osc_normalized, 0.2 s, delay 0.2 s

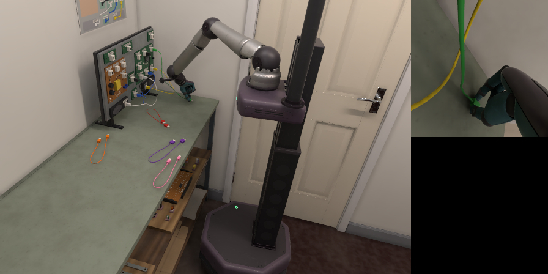R 463 -413 867, -38 3 -93, -6 -100 -1, 2, tips 15 34 125, 16 59 126, 7 44 67, -10 41 60, -22 41 54. Base. Camera 120 1258 1667, 11 -84 -53, -98 -17 7

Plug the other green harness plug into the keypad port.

[0.009, 0.022, 0.001, -0.027, -0.002, 0.230, 1.00, 0.000, 0.000, 0.000, 0.000, 0.000, 0.000, 0.000, 0.000, 0.000, 0.000, 0.000, 0.000, 0.000, 0.000, 0.000, 0.000, 0.000, 0.000]
